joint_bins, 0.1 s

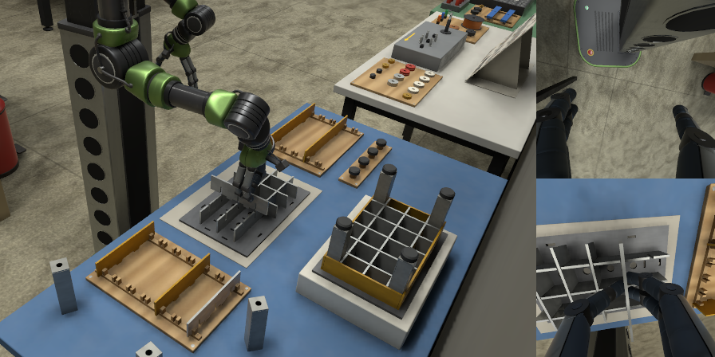R joints 10 -7 102 -146 94 -85, 412 -231 89, -5 -10 -99, -19 -98 11, 0, tips 0 -7 144, 12 7 146, -12 7 146. L joints 3 -62 122 -4 -106 -5, -49 223 78, -10 0 -99, -99 5 10, 126, tips 0 75 145, 12 -74 147, -12 -74 147. Torso joints 788. Base. Camera 727 -1098 822, -24 77 -60, 93 36 9

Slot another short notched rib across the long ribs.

129 128 127 128 128 127 0 128 128 128 128 128 128 128 128 128 128 128 128 128 128 128 255 128 128 128 128 128 128 128 128 128 128 128 128 128
